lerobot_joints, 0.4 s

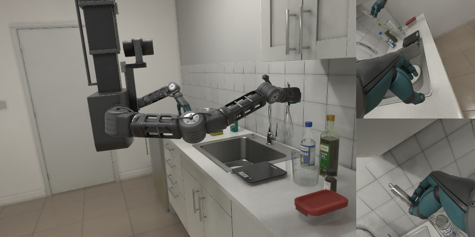R joints 82 30 -56 49 -91 35 -134, 842 -208 368, 38 83 -40, 92 -37 12, 15, tips 15 29 124, 21 59 125, 4 57 125, -12 54 122. L joints -5 77 22 116 109 -81 -39, 415 369 209, 1 0 -100, -44 90 0, 47, tips 15 -16 125, 21 -78 126, 3 -78 126, -12 -78 122. Torso joints 385. Base. Camera 163 -1309 569, 12 97 -21, 99 -14 -9
{"right_j1.pos": 82.2, "right_j2.pos": 29.9, "right_j3.pos": -55.7, "right_j4.pos": 49.2, "right_j5.pos": -91.3, "right_j6.pos": 34.8, "right_j7.pos": -134.1, "right_grip.pos": 15, "right_thumb_x.pos": 14.6, "right_thumb_y.pos": 28.5, "right_thumb_z.pos": 124.2, "right_index_x.pos": 20.5, "right_index_y.pos": 59.4, "right_index_z.pos": 124.9, "right_middle_x.pos": 3.9, "right_middle_y.pos": 56.9, "right_middle_z.pos": 125.3, "right_ring_x.pos": -12.2, "right_ring_y.pos": 54.5, "right_ring_z.pos": 121.6, "left_j1.pos": -4.9, "left_j2.pos": 76.9, "left_j3.pos": 21.5, "left_j4.pos": 116.2, "left_j5.pos": 108.7, "left_j6.pos": -81.3, "left_j7.pos": -38.9, "left_grip.pos": 49, "left_thumb_x.pos": 15.2, "left_thumb_y.pos": -15.8, "left_thumb_z.pos": 124.6, "left_index_x.pos": 20.8, "left_index_y.pos": -78.1, "left_index_z.pos": 125.8, "left_middle_x.pos": 3.5, "left_middle_y.pos": -77.8, "left_middle_z.pos": 125.6, "left_ring_x.pos": -12.4, "left_ring_y.pos": -78.0, "left_ring_z.pos": 121.7, "t1.pos": 385.0, "forward.pos": 0.0, "left.pos": 0.0, "turn_left.pos": 0.0}

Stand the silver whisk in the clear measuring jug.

{"right_j1.pos": 82.2, "right_j2.pos": 29.7, "right_j3.pos": -55.7, "right_j4.pos": 49.0, "right_j5.pos": -91.3, "right_j6.pos": 34.8, "right_j7.pos": -134.1, "right_grip.pos": 0, "right_thumb_x.pos": 15.1, "right_thumb_y.pos": 49.3, "right_thumb_z.pos": 117.7, "right_index_x.pos": 20.3, "right_index_y.pos": 49.5, "right_index_z.pos": 121.3, "right_middle_x.pos": 4.0, "right_middle_y.pos": 50.5, "right_middle_z.pos": 122.2, "right_ring_x.pos": -11.6, "right_ring_y.pos": 51.4, "right_ring_z.pos": 120.5, "left_j1.pos": -4.8, "left_j2.pos": 77.1, "left_j3.pos": 21.4, "left_j4.pos": 116.0, "left_j5.pos": 108.8, "left_j6.pos": -81.4, "left_j7.pos": -39.0, "left_grip.pos": 49, "left_thumb_x.pos": 15.3, "left_thumb_y.pos": -15.4, "left_thumb_z.pos": 124.7, "left_index_x.pos": 20.8, "left_index_y.pos": -78.0, "left_index_z.pos": 125.8, "left_middle_x.pos": 3.5, "left_middle_y.pos": -78.6, "left_middle_z.pos": 125.6, "left_ring_x.pos": -12.4, "left_ring_y.pos": -77.7, "left_ring_z.pos": 121.7, "t1.pos": 384.9, "forward.pos": 14.1, "left.pos": -75.0, "turn_left.pos": 1.3}
